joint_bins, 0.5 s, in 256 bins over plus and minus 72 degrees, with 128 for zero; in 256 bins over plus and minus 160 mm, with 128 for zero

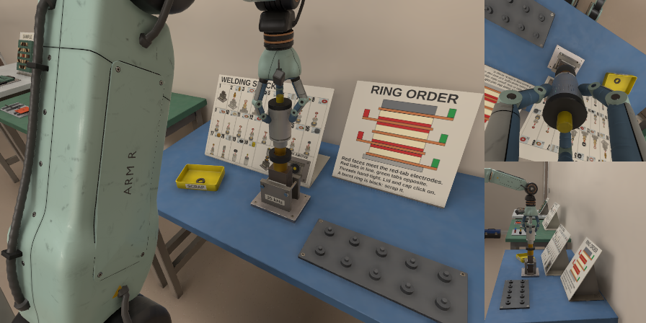R joints -7 11 83 -2 75 -80, 482 51 282, 0 -1 -100, 5 100 -1, 46, tips 0 -31 146, 26 16 146, -27 16 146. Torso joints 161. Base. Camera -42 -220 559, 66 50 -57, 55 -83 -8

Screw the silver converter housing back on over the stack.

128 128 128 128 128 232 56 128 128 128 128 128 128 128 128 128 128 128 128 128
